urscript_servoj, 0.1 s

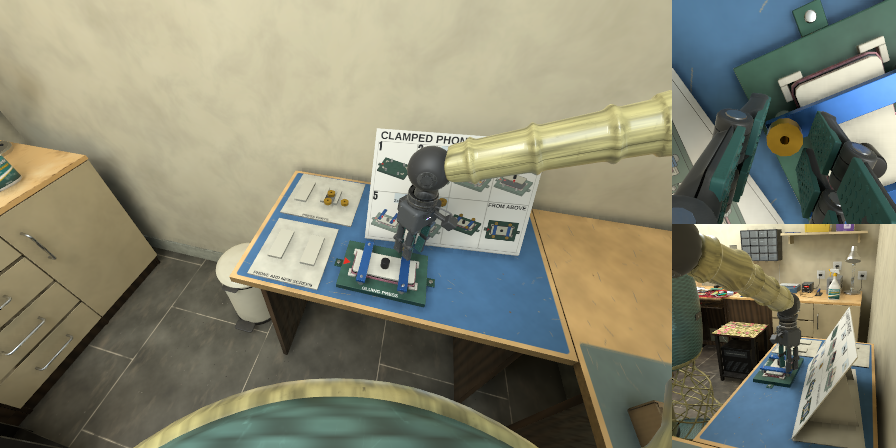R joints 123 45 47 125 -80 -64 -147, 596 -186 67, 0 -1 -100, -58 82 0, 33. Torso joints 552. Base. Head 0 46. Camera 131 -1 622, 70 0 -72, 0 -100 0
servoj([2.1535, 0.7885, 0.8217, 2.1806, -1.3950, -1.1092, -2.5588])
rq_move(181)
set_torso([0.552])
set_base([0.000, 0.000, 0.0000])
set_head([-0.0001, 0.7983])

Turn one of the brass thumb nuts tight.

servoj([2.1705, 0.7750, 0.7982, 2.1786, -1.3817, -1.0892, -2.3294])
rq_move(217)
set_base([0.000, 0.000, 0.0004])
